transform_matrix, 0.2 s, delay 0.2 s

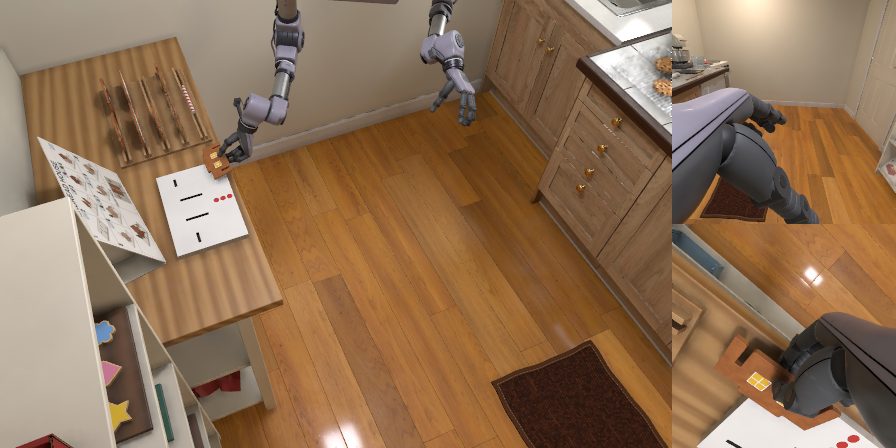R 363 -419 42, 49 -78 -39, -21 32 -92, 3, tips 16 42 121, 22 60 124, 5 60 123, -11 40 62, -27 38 56. L 297 301 244, 63 -29 -72, -63 -74 -25, 96, tips 15 12 123, 26 -105 124, 5 -106 125, -16 -106 122, -40 -102 103. Base. Camera 1584 131 1425, -58 -8 -81, -12 99 -1
right matrix: -0.845 -0.212 0.492 0.363 -0.535 0.324 -0.780 -0.419 0.006 -0.922 -0.387 0.042; gripper: 0.003; thumb: 0.016 0.042 0.121; index: 0.022 0.060 0.124; middle: 0.005 0.060 0.123; ring: -0.011 0.040 0.062; little: -0.027 0.038 0.056
left matrix: 0.458 -0.628 0.629 0.297 -0.614 -0.735 -0.288 0.301 0.643 -0.254 -0.722 0.244; gripper: 0.096; thumb: 0.015 0.012 0.123; index: 0.026 -0.105 0.124; middle: 0.005 -0.106 0.125; ring: -0.016 -0.106 0.122; little: -0.040 -0.102 0.103
base: 0.000 0.000 0.000

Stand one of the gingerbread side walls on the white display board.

right matrix: -0.845 -0.189 0.501 0.363 -0.535 0.299 -0.790 -0.420 -0.001 -0.935 -0.353 0.045; gripper: 0.000; thumb: 0.017 0.055 0.116; index: 0.021 0.052 0.122; middle: 0.005 0.052 0.121; ring: -0.011 0.041 0.058; little: -0.027 0.039 0.053
left matrix: 0.458 -0.628 0.629 0.297 -0.614 -0.735 -0.288 0.300 0.643 -0.254 -0.722 0.244
